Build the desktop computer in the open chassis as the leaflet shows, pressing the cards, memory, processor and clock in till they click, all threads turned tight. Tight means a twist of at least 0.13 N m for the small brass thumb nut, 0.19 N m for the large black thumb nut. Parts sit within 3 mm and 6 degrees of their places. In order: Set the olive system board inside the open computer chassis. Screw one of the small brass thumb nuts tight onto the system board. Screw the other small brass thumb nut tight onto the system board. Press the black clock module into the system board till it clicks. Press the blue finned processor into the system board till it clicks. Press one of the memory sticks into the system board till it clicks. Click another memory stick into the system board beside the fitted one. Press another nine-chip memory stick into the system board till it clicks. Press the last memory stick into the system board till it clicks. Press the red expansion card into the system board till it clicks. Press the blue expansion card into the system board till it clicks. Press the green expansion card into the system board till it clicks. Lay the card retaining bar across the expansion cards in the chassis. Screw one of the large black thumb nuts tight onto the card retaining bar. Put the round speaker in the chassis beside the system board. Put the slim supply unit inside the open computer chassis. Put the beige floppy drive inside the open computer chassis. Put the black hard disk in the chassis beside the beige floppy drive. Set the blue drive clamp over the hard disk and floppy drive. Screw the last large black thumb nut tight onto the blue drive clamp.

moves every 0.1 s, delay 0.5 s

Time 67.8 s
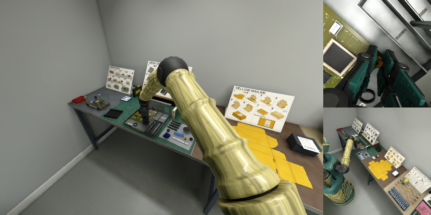C536 R464671435500600500498500400013e508536353 E490535

R501499500
R501496500
R500491500
R500484500
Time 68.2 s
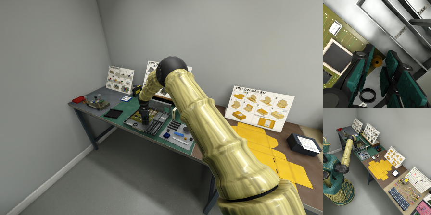C536 R464670435500600500497500400024e507536353 E490535

R500481500
R500483500
R500490499
R500496500
